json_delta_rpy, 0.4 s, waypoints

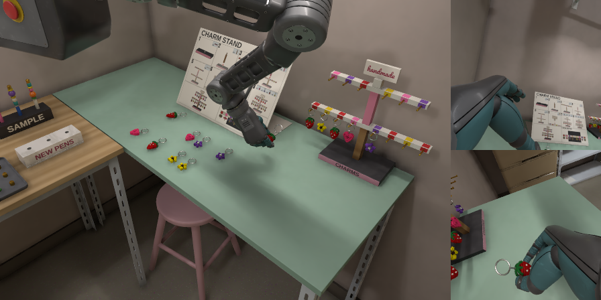R 310 -457 87, 65 -26 -71, -69 -60 -41, 15, tips 15 26 124, 15 68 125, 7 45 63, -10 43 56. L 242 254 328, 15 -84 -52, -92 7 -38, 96, tips 15 12 123, 21 -106 124, 4 -106 125, -13 -107 122. Base. Camera -551 -703 724, 72 33 -61, 41 -91 0

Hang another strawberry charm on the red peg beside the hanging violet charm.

{"right": {"position": {"x": 2.5, "y": -156.6, "z": -3.1}, "rotation": {"roll": -10.9, "pitch": -18.6, "yaw": 2.9}, "grip": 0.00, "thumb": {"thumb_x": 0.5, "thumb_y": 12.9, "thumb_z": -3.1}, "index": {"index_x": 1.9, "index_y": -12.8, "index_z": -3.1}, "middle": {"middle_x": 0.0, "middle_y": 0.1, "middle_z": 0.0}, "ring": {"ring_x": 0.0, "ring_y": 0.1, "ring_z": 0.0}}, "left": {"position": {"x": 0.1, "y": 0.1, "z": 0.0}}, "base": {"forward": -0.1, "left": 0.0, "turn_left": 0.0}}
